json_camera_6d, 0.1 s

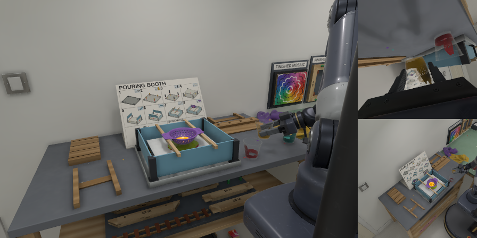R 352 47 892, -81 31 50, -38 37 -84, 57. Base. Camera 443, -4 -94 -34
{"arm": {"position": [0.352, 0.047, 0.892], "rotation": [0.447, 0.876, 0.184, -0.385, 0.374, -0.844], "gripper": 0.057}, "base": [0.000, 0.000, 0.000]}

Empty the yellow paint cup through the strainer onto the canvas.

{"arm": {"position": [0.371, 0.072, 0.903], "rotation": [0.382, 0.909, 0.164, -0.412, 0.327, -0.850], "gripper": 0.054}, "base": [0.000, 0.000, 0.000]}
